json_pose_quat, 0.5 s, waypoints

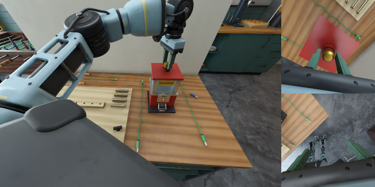R 378 -281 405, -1 1 -100, 0 -100 -1, 110. L 608 175 269, 0 0 -100, 63 78 0, 42. Base. Head 32 45. Camera 154 43 521, 60 37 -71, 53 -85 0
{"right": {"position": [0.378, -0.281, 0.405], "rotation": [0.003, -1.000, -0.002, 0.004], "gripper": 0.110}, "left": {"position": [0.608, 0.175, 0.269], "rotation": [0.002, -0.331, -0.943, -0.001], "gripper": 0.042}, "base": [0.000, 0.000, 0.000], "head": [0.560, 0.789]}

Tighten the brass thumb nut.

{"left": {"position": [0.607, 0.175, 0.268], "rotation": [0.003, 0.249, -0.969, 0.000]}}
